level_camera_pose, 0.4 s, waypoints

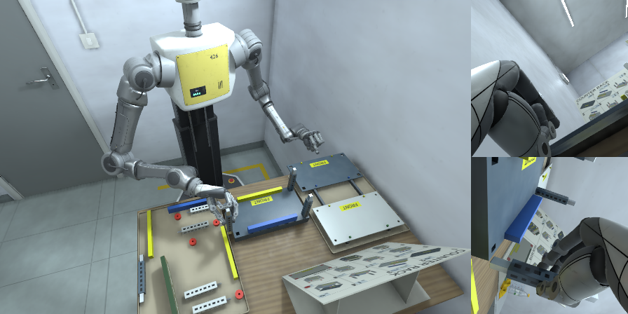R -49 745 441, 36 31 -88, 93 -10 34, 15, tips 17 41 135, 28 70 138, 7 72 138, -11 43 72. L 376 827 852, 26 26 -93, -7 96 25, 0, tips 22 -47 87, 18 -52 135, 7 -47 80, -11 -44 71. Base. Camera 871, -2 71 71, 100 2 0
R488686360536531412593490534015t500500500i500500500m500500500r500500500 L594707463526526407493596525000t500500500i500500500m500500500r500500500 B500500500

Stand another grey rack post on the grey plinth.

R496688362532530410595497532000t504520493i498489497m500494498 Li500501500m500501501r500500501
